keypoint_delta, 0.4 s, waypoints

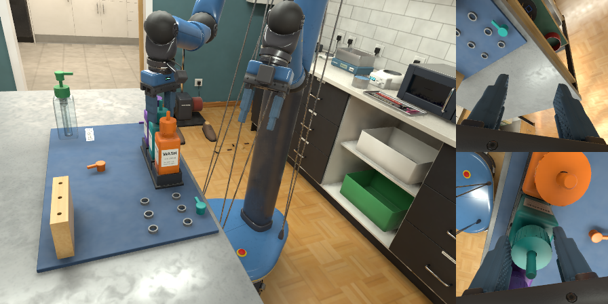R -142 357 789, 0 100 0, -61 0 -80, 50. L 96 278 634, -16 91 -39, 92 0 -39, 56. Base. Camera 532, 6 50 87, 99 -12 0

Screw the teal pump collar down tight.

R500500499436499512564499491 L500500500
